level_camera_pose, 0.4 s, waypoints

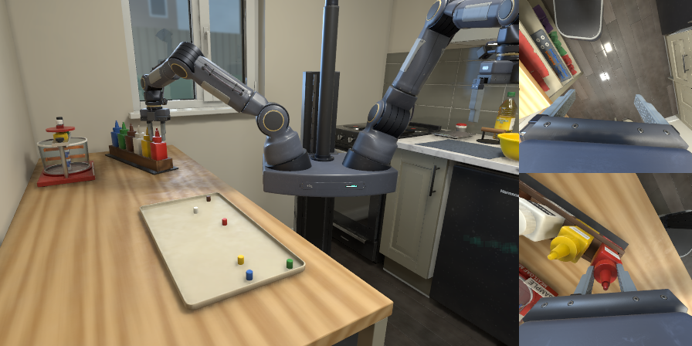R -431 251 1323, 1 100 0, 100 -1 -9, 40. L 553 90 732, 0 100 0, 100 0 0, 110. Base. Camera 395, 0 29 96, 100 0 0
R392563581501600500600499491040 L638522433500600500600500500110 B500500500

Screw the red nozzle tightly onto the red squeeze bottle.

R392563581500600500557500418031
